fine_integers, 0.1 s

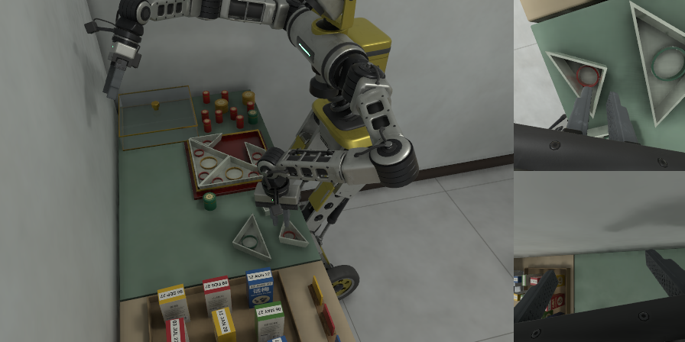R 658 31 1126, 50 40 -77, 10 -91 -41, 110. L 305 330 818, -11 7 -99, 83 -54 -13, 20. Base. Camera 618 1032 1720, -24 -69 -68, -94 33 0
65848,3138,112554,-26097,258,-7370,11000,30465,32956,81759,-26619,-14385,971,2012,0,0,0

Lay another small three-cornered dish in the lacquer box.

65875,3101,112491,-26103,269,-7361,11000,30525,33412,81731,-26638,-14332,990,2012,-14,2,0
